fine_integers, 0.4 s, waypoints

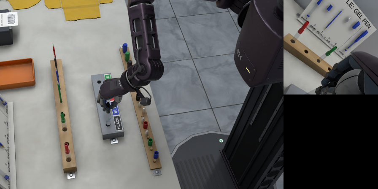R 515 -35 137, 6 -7 -100, 98 -21 7, 1, tips 13 33 105, 20 46 105, 6 49 106, -8 34 52, -18 34 47. Base. Camera 670 664 1146, -21 -57 -80, -96 27 6
51532,-3488,13748,23730,19133,-54,148,1274,3318,10478,2004,4597,10527,555,4856,10612,-819,3425,5204,-1796,3377,4729,0,0,0

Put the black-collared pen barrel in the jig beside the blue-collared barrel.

51659,-3645,13018,23739,19157,-37,0,1282,3827,10318,1942,4399,10504,539,4457,10455,-823,3427,5183,-1776,3385,4737,-15,-4,2
